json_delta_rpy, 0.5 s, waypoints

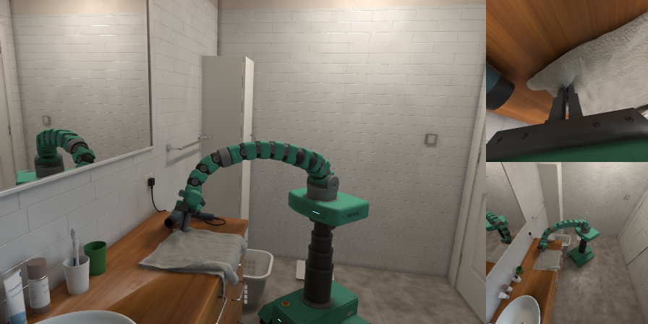R 823 -81 219, 37 23 -90, -54 84 -1, 7. Camera 1345 1153 799, -55 -81 -20, -83 55 3

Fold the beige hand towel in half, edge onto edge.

{"arm": {"position": {"x": 0.1, "y": -5.8, "z": -1.8}, "rotation": {"roll": -0.1, "pitch": 0.0, "yaw": 0.0}, "grip": 0.36}}
